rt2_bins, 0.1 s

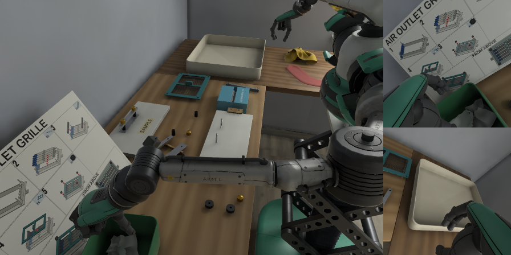R 266 -541 223, 0 0 -100, 88 -47 0, 34, tips 15 22 124, 24 72 125, 7 71 125, -10 40 66, -22 39 60. L 593 556 129, 0 -1 -100, -99 -11 0, 80, tips 15 1 124, 23 -93 125, 6 -94 125, -10 -40 66, -21 -39 60. Camera 334 862 638, 21 -79 -57, -97 -25 0

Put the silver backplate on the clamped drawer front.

0 128 128 128 128 128 128 164 128 128 128 128 128 128 128 128 128 128 128 128 128 128 128 128 116 128 128 128 123 83 128 128 128 128 132 128 128 131 128 128 128 128 128 128 128
